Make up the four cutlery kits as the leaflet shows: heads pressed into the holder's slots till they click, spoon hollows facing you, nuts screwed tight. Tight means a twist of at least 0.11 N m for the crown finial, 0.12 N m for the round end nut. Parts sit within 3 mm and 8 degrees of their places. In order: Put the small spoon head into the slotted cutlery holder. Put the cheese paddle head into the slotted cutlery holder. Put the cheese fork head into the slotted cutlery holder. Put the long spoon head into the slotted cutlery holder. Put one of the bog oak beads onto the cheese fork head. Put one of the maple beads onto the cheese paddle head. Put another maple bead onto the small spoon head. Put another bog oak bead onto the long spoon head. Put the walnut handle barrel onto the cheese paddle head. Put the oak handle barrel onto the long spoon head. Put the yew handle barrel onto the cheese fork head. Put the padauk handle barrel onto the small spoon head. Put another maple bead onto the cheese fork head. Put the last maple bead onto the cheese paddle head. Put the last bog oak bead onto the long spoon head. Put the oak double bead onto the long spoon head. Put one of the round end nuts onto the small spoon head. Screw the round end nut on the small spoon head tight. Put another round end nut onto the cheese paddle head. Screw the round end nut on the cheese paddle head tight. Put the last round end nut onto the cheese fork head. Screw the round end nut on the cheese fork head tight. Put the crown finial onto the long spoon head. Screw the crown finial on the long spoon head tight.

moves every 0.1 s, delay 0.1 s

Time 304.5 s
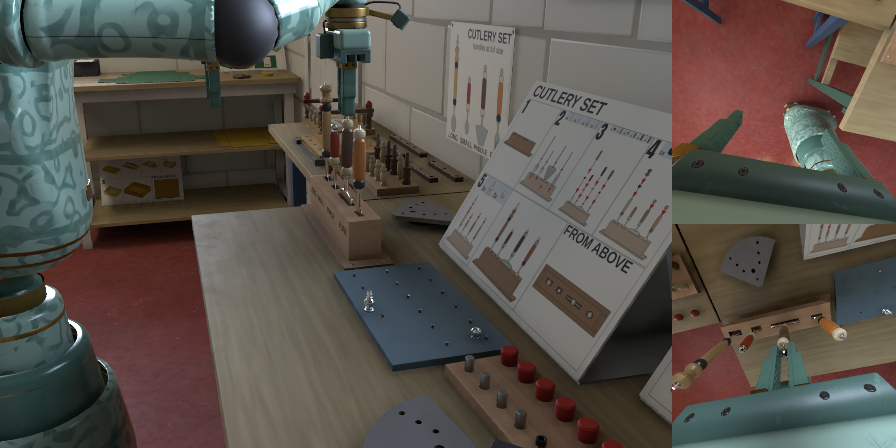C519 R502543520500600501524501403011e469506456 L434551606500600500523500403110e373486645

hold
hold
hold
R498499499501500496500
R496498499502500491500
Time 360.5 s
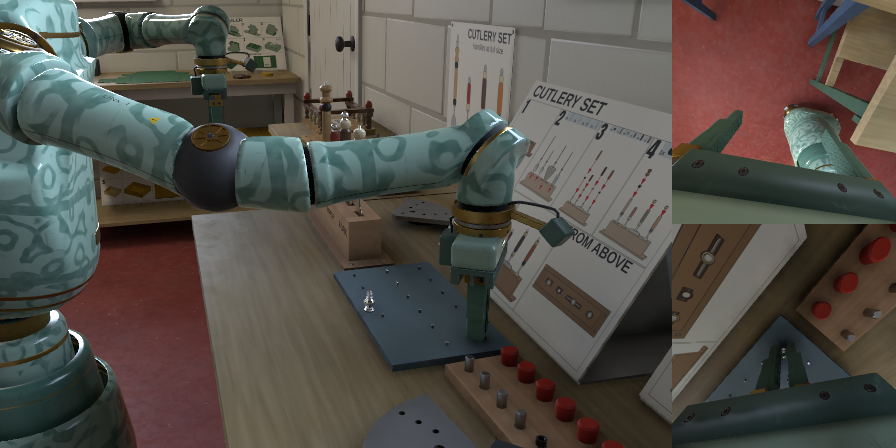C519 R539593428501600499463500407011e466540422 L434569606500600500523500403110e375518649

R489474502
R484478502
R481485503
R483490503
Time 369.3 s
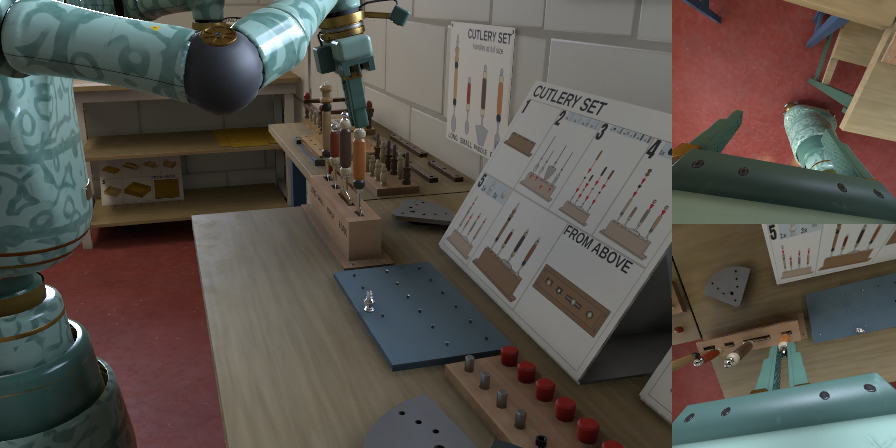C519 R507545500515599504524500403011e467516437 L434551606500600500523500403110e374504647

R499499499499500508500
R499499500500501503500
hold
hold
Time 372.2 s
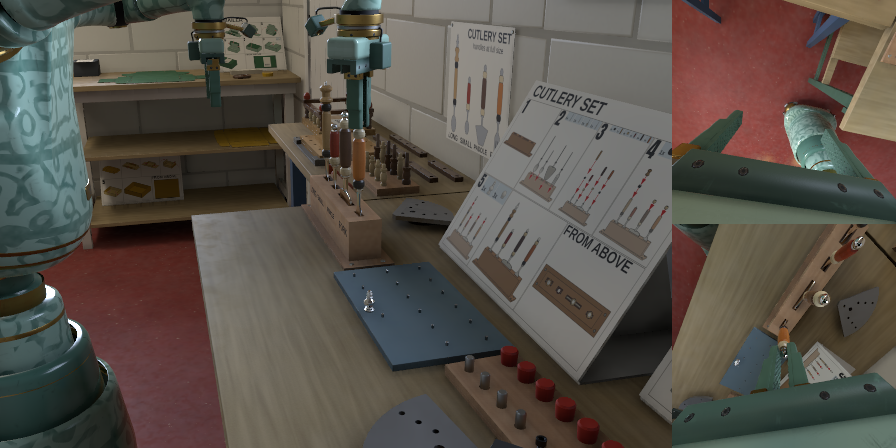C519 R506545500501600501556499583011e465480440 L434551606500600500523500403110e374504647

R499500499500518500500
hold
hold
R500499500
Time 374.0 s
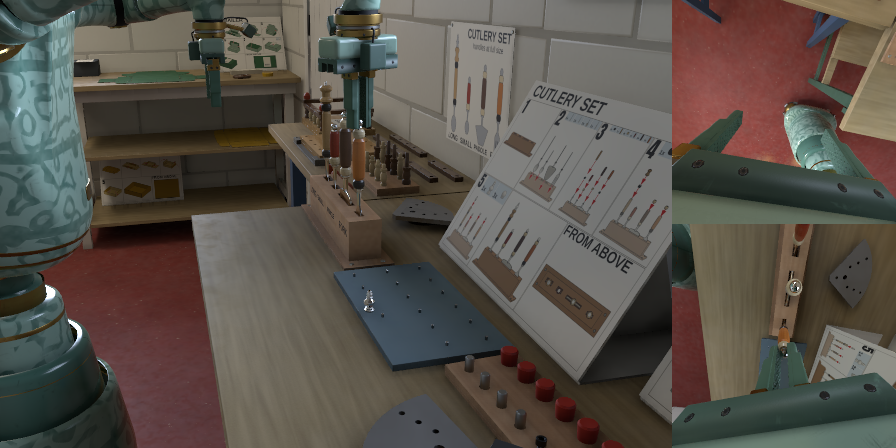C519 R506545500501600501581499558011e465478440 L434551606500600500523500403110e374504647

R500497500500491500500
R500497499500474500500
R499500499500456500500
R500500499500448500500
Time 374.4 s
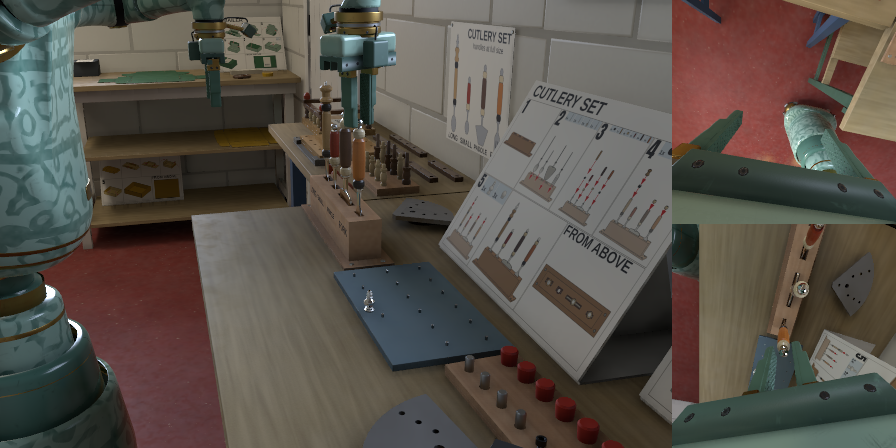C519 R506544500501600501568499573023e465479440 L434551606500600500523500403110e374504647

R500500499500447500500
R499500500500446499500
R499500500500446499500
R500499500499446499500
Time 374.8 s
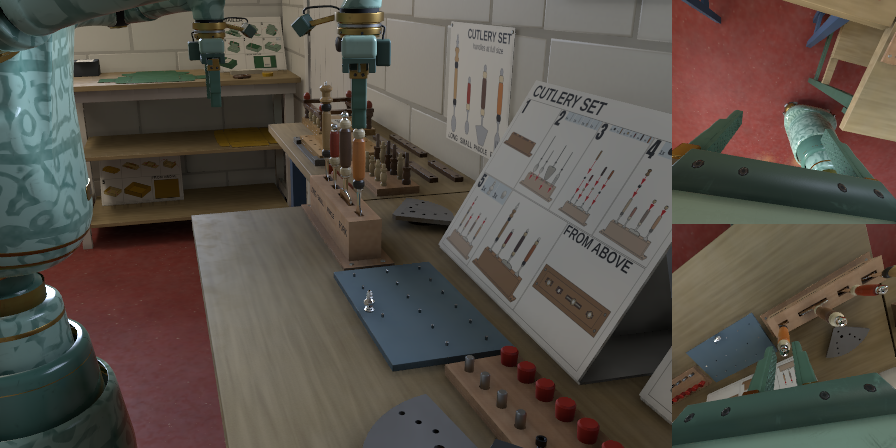C519 R506544500501600501494499600023e466486438 L434551606500600500523500403110e374504647

R500500500499447499500
R500500500500447500500
R499499499500447500500
R499499499500447499500
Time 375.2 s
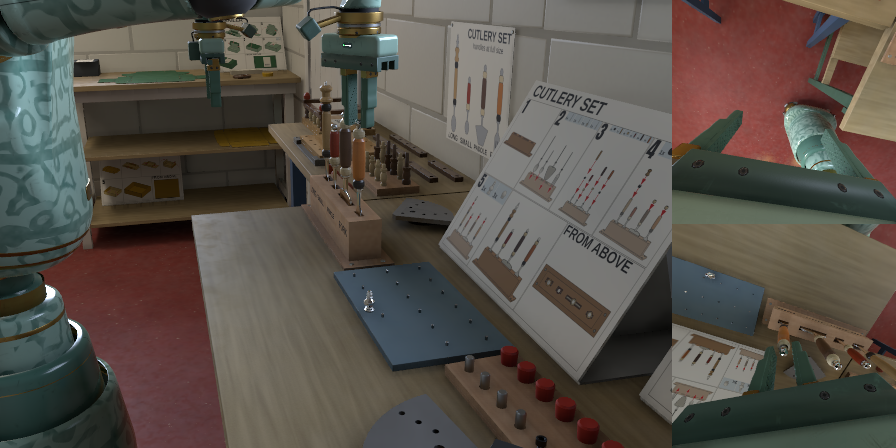C519 R507544500501600501422500563023e467492438 L434551606500600500523500403110e374504647

R500500500500447499500
R500500500499446499500
R499500500499446499500
R499500500500446499500
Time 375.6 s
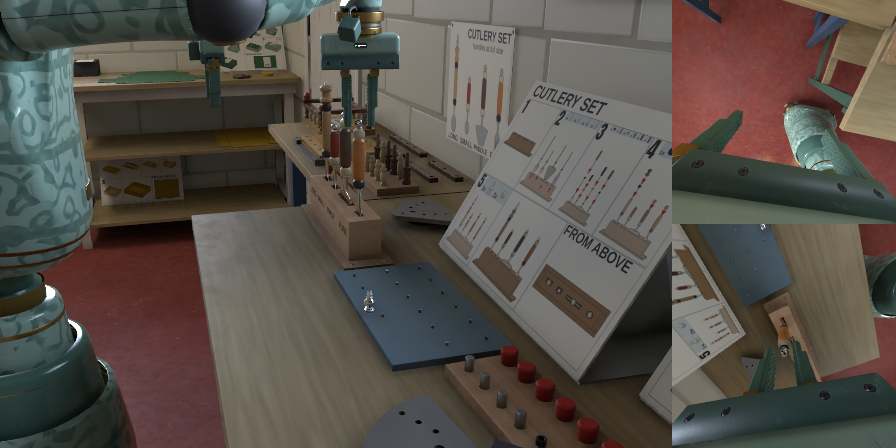C519 R507544500501600501401501487023e468498438 L434551606500600500523500403110e374504647

R500499500500447499500
R500499500499447499500
R500500500499447499500
R499500500499447500500
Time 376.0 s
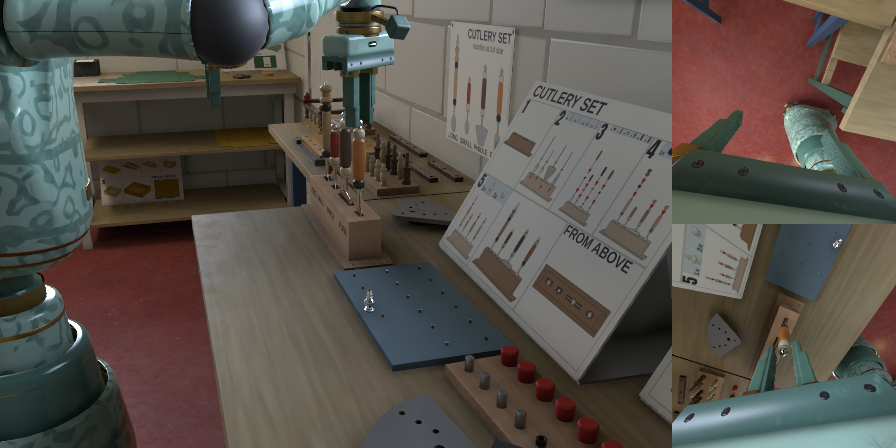C519 R506544500501600501443501418023e468504439 L434551606500600500523500403110e374504647

R499499500500447500500
R500499500500446499500
R500500500499446499500
R500500500499447499500e500506503
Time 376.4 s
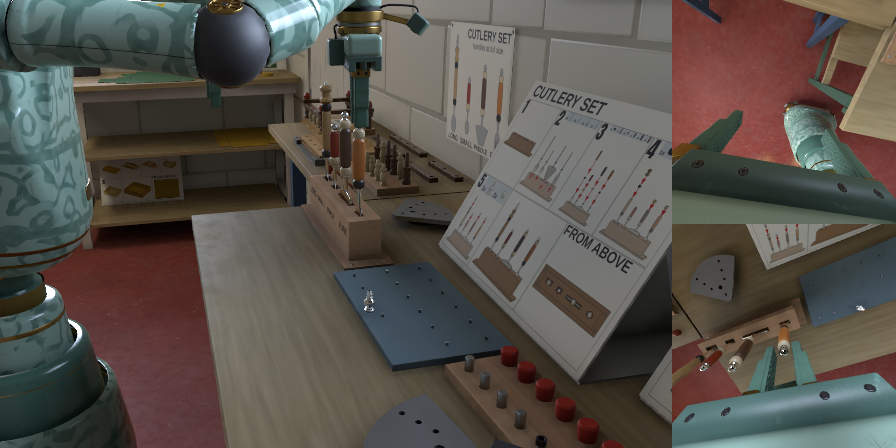C519 R506544500501600501521501402023e468510441 L434551606500600500523500403110e374504647

R500500500500447500500e500501500
R499499499500447500500e500500499
R499499499500447499500
R500499500499447499500
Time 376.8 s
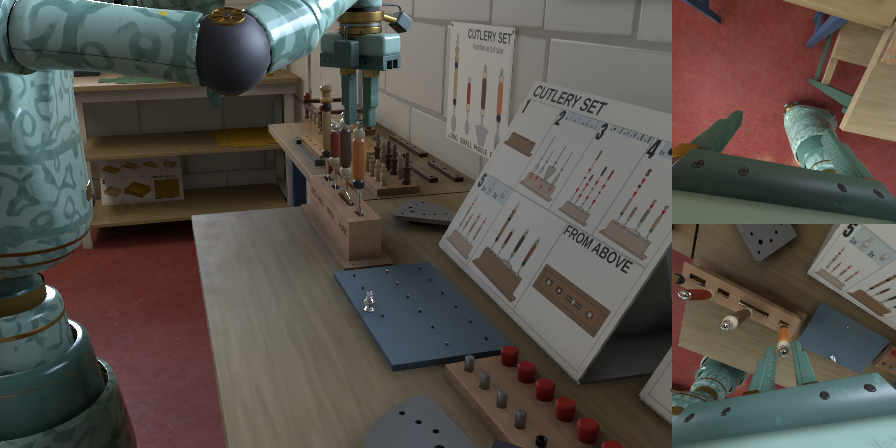C519 R506544500501600501586500449023e468512442 L434551606500600500523500403110e374504647

R500500500499450500500
R499500500500469500500
hold
hold
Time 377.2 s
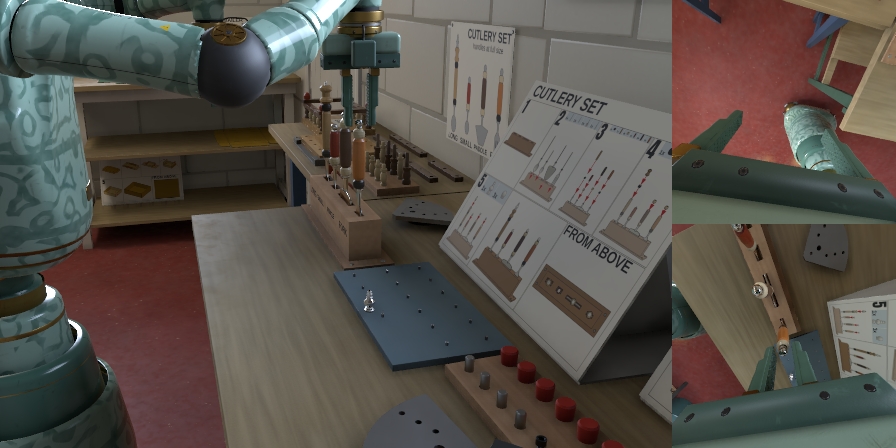C519 R506544500501600501599499514023e468516444 L434551606500600500523500403110e374504647

hold
R500499500500504500477
R500499500500523500500
R499500500500544500500
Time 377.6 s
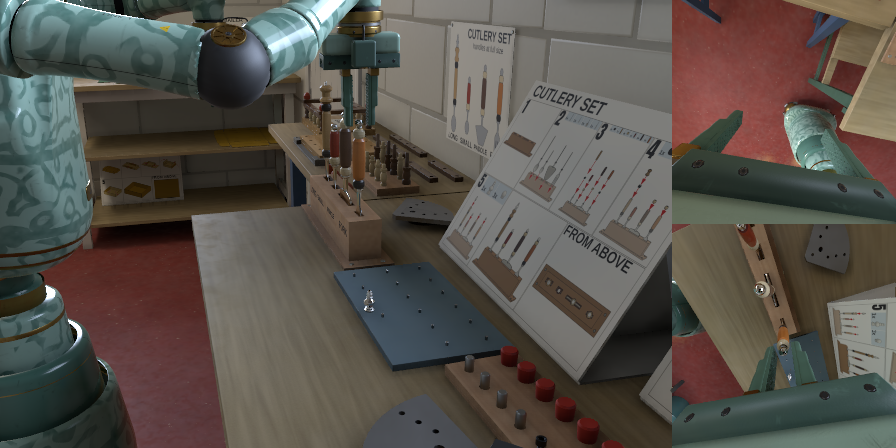C519 R506544500501600501599499512012e468516444 L434551606500600500523500403110e374504647

R499500499500553501500
R499500499501553501500
R500501500501554500500
R500501500501554500500
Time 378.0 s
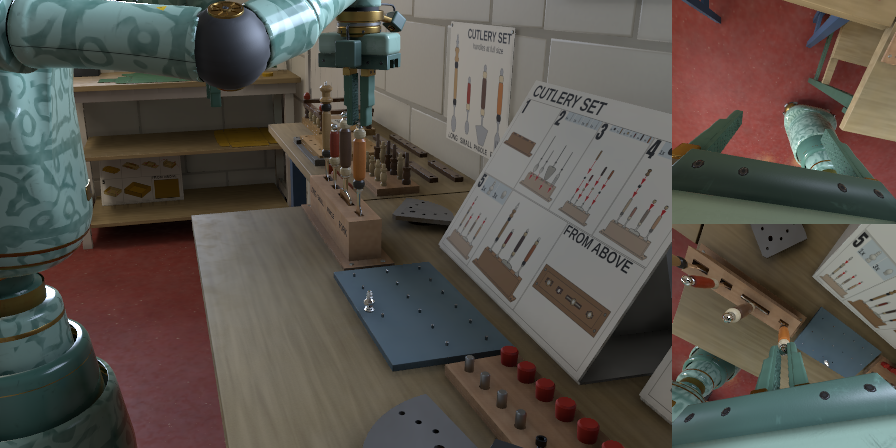C519 R506544500501600501582500443011e468510441 L434551606500600500523500403110e374504647

R499501500501554501500
R499501500500554501500
R499501500500553501500
R500501500501554501500
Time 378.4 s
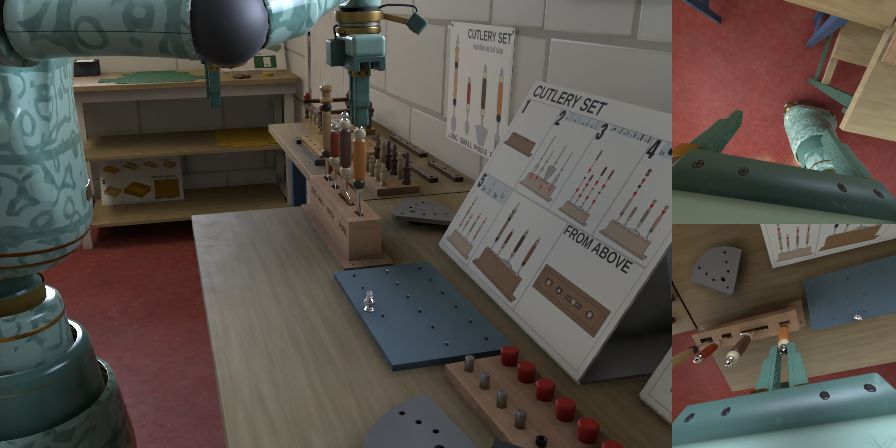C519 R506544500501600501513500401011e468503439 L434551606500600500523500403110e374504647

R500501499501554501500
R499500499500554501500
R499500500500554500500
R499501500500554500500
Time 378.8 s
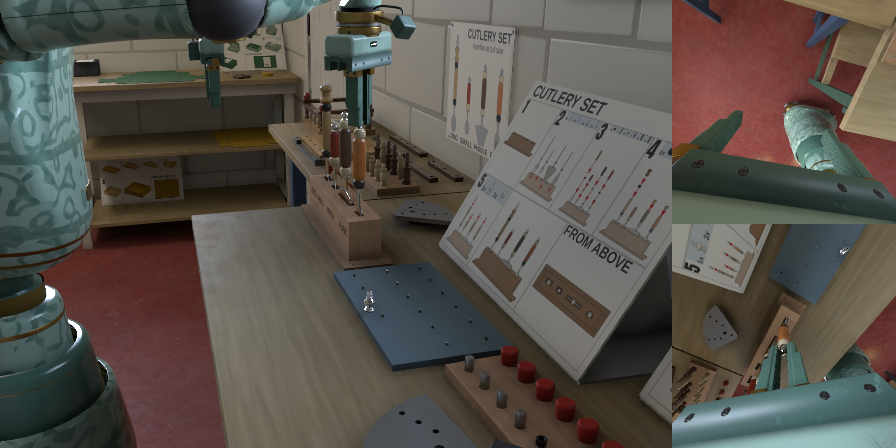C519 R506544500501600501435501424011e468496438 L434551606500600500523500403110e374504647

R499501500500554501500
R500501500500553501500
R500500500501553501500
R499500500501554501500
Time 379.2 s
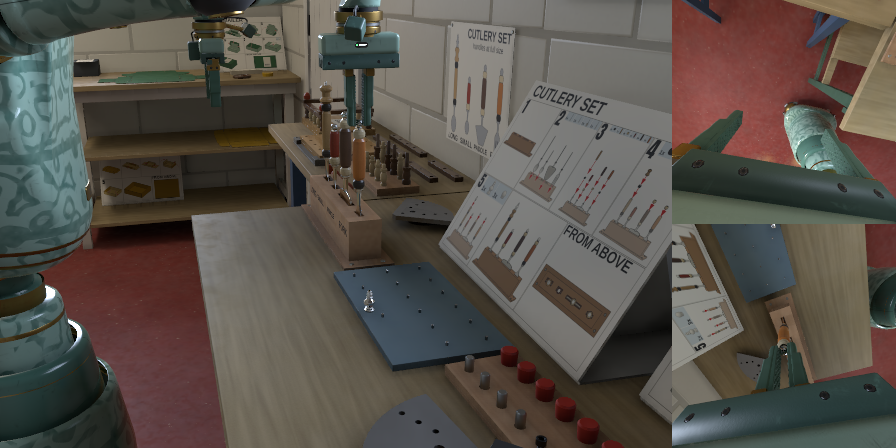C519 R506544500501600500400501496011e467490438 L434551606500600500523500403110e374504647

R499501500500554501500
R499500500500554501500
R499500500500553501500
R499501500501554501500
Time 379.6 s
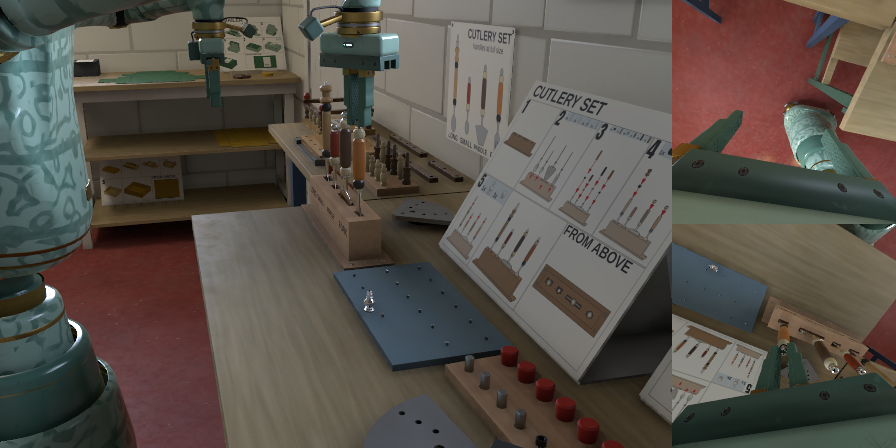C519 R507544500501600501430501571011e466484438 L434551606500600500523500403110e374504647

R499501500501554501500
R499500500500554501500
R499500500500553501500
R499500500500553501500
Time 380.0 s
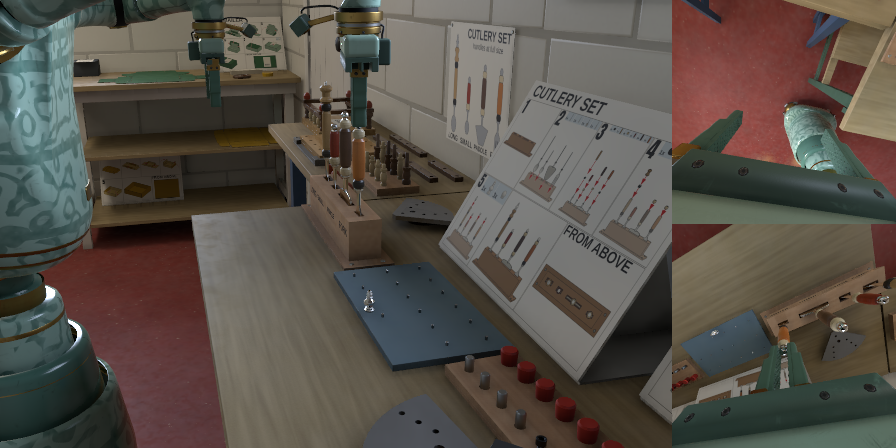C519 R506544500501600501506499600011e465478440 L434551606500600500523500403110e374504647

R499501500500553501500
R500501500500550500500
R500501500500531500500
R500501500500511500500
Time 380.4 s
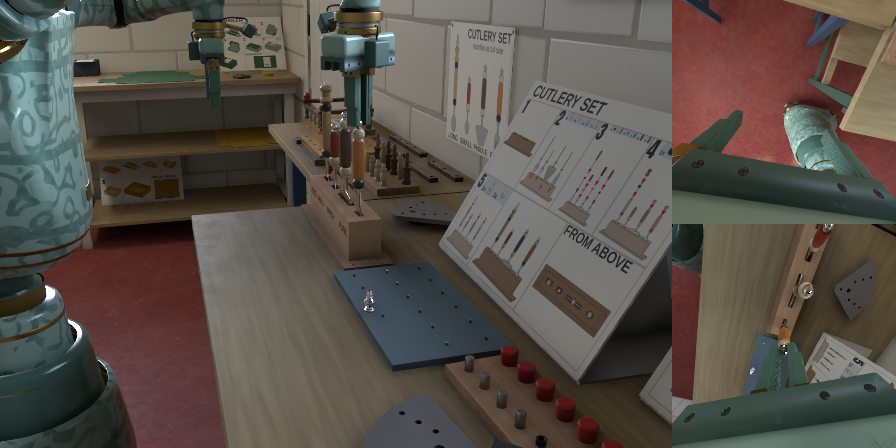C519 R506544500501600501575499566011e463472443 L434551606500600500523500403110e374504647

hold
hold
R500500500500500500500
hold
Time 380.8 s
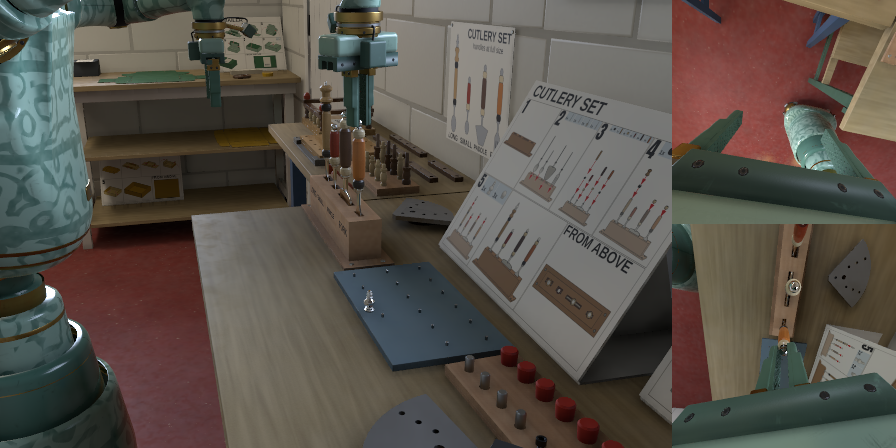C519 R506544500501600501582498557011e463471443 L434551606500600500523500403110e374504647

hold
hold
R499500500500496500512
R499501500500490500500e504510496
R500500500500472500500
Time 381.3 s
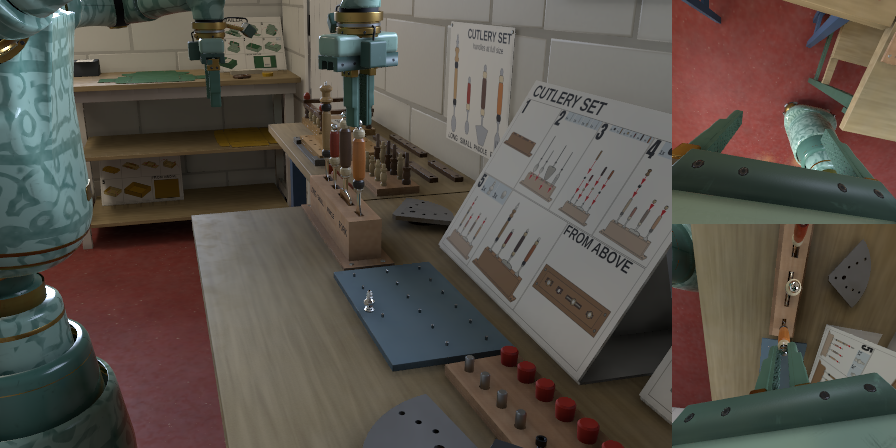C519 R506544500501600501581499559024e463472443 L434551606500600500523500403110e374504647

R500499499500455499500
R500500499500448499500
R500500500500447499500
R500500500500446499500
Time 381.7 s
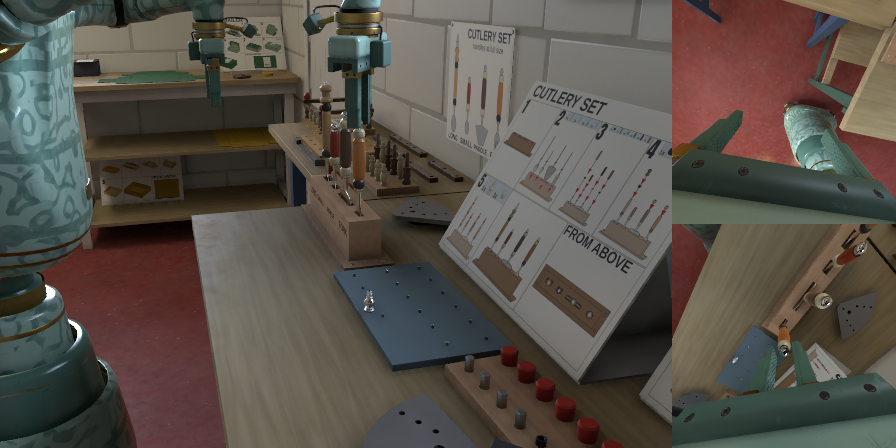C519 R506544500501600501534499594023e465479440 L434551606500600500523500403110e374504647

R499499499499447499500
R499499499499447499500
R500500500500446500500
R500500500500446500500
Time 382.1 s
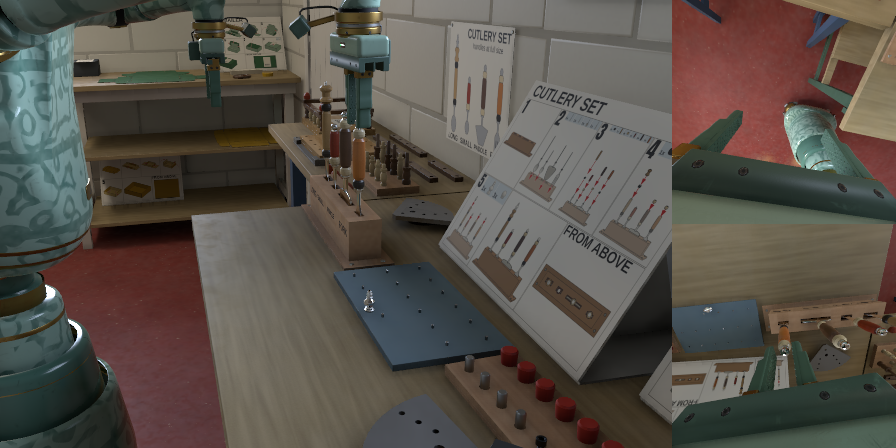C519 R506544500501600501454500589023e466485438 L434551606500600500523500403110e374504647

R500500500500447499500
R499500500499447499500
R499500500499446499500
R500500500500447499500
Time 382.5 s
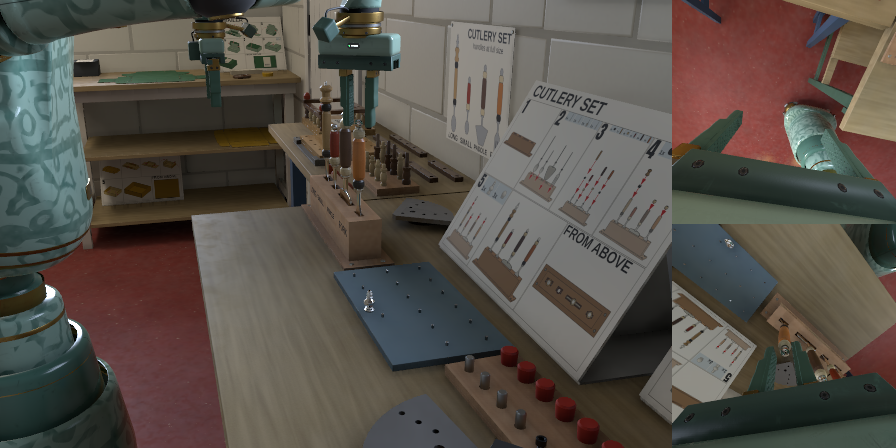C519 R506544500501600501404501527023e467492437 L434551606500600500523500403110e374504647

R500500499500447499500
R500500499499446499500
R499500500499447500500
R499499500500447500500
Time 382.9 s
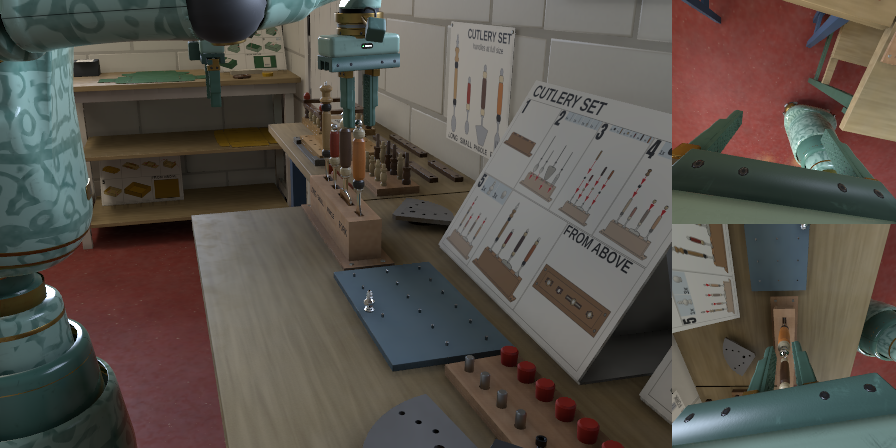C519 R507544500501600501415501447023e468498438 L434551606500600500523500403110e374504647

R500499500500446499500
R500500500500447499500e501508502
R499500500499447499500
R500500500499447499500
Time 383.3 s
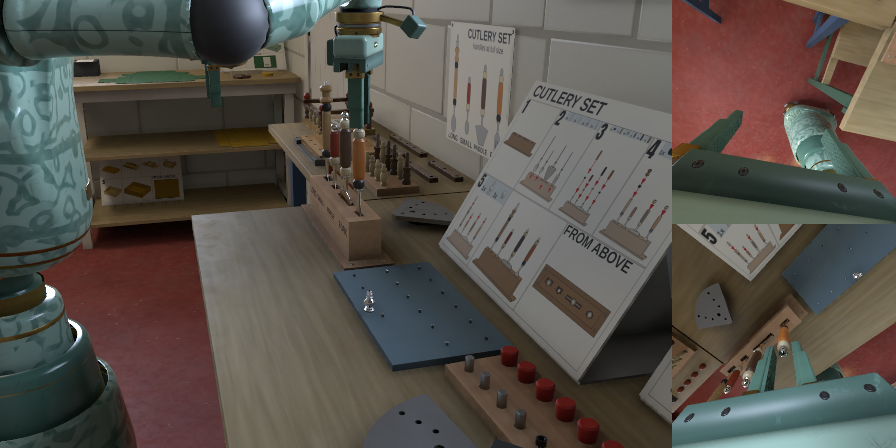C519 R506544500501600501481501402023e468504439 L434551606500600500523500403110e374504647

R500499500500446500500
R499499500500446500500
R500500500500447499500
R500500500500447499500
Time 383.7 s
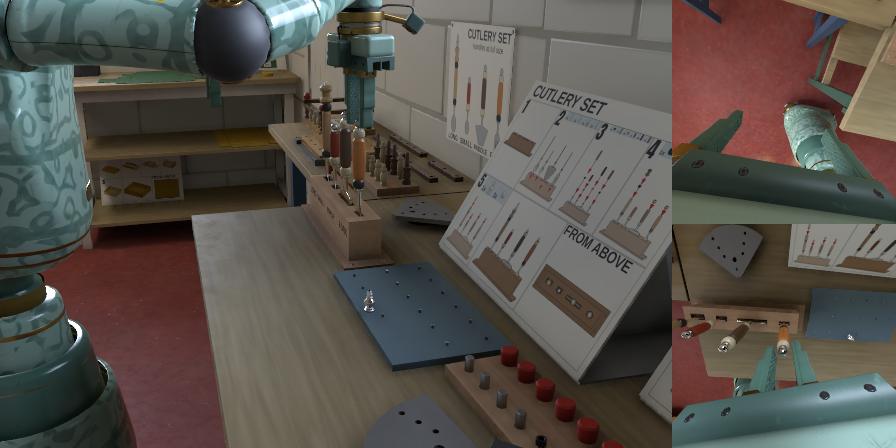C519 R506544500500600501559500419023e468509440 L434551606500600500523500403110e374504647

R499500500499447499500
R499500500499446499500
R500500500499450500500
R500500500500470500500
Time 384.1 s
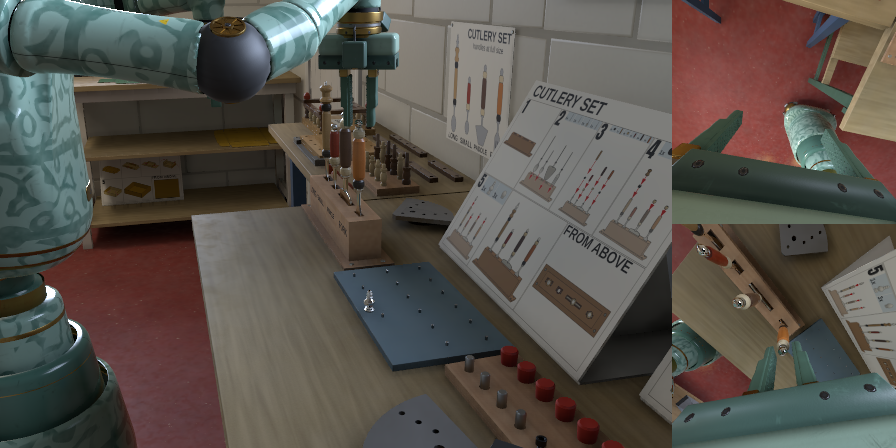C519 R506544500501600501599499489023e468515443 L434551606500600500523500403110e374504647

R500500499500490500500
R499499499
hold
R500499500500504500477
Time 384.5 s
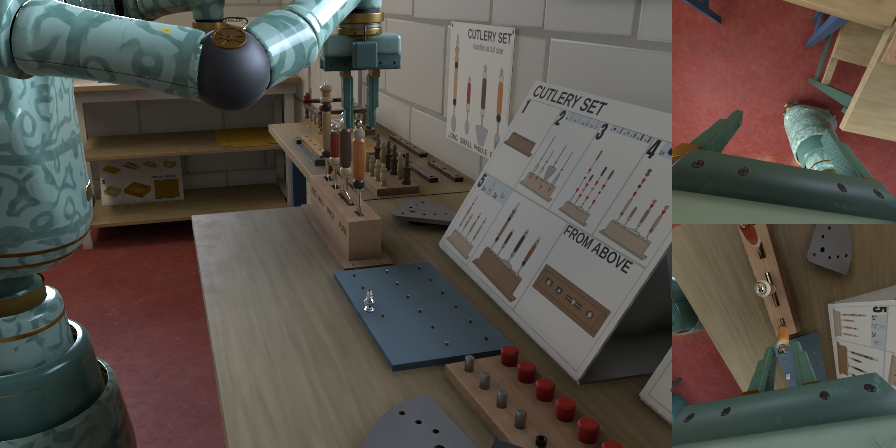C519 R506544500501600501599499516023e468517444 L434551606500600500523500403110e374504647

R500499500500522500500
R499499500500541500500
R499500500501549500500
R499500500501551500500
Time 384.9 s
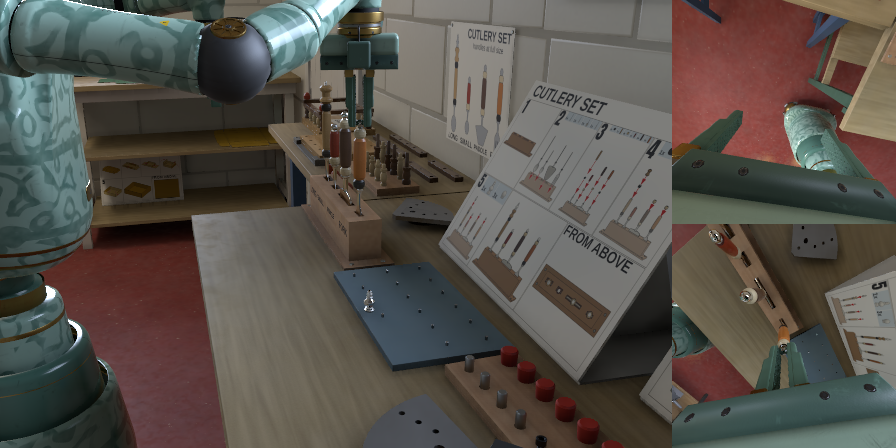C519 R506544500501600500599499484011e468514443 L434551606500600500523500403110e374504647

R499501499501550501500
R500501500501550501500
R500501500500550501500
R500501500500550501500
